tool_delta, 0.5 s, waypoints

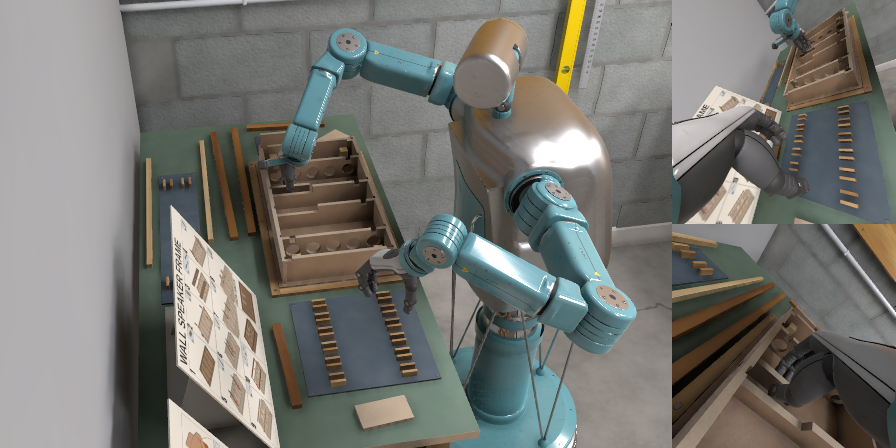R -107 1152 1652, 0 100 3, -17 -3 98, 16, tips 15 32 124, 21 63 125, 4 63 126. L 104 1025 1115, 0 100 0, 78 0 -63, 66, tips 15 -7 125, 21 -87 126, 4 -87 125. Base. Camera 1197, 0 61 79, 100 -1 0

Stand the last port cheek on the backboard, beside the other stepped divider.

R501501484500500500503t500498500i500501500m500501500 L500500500500500500501t500500500i500500500m500500500 B500500500
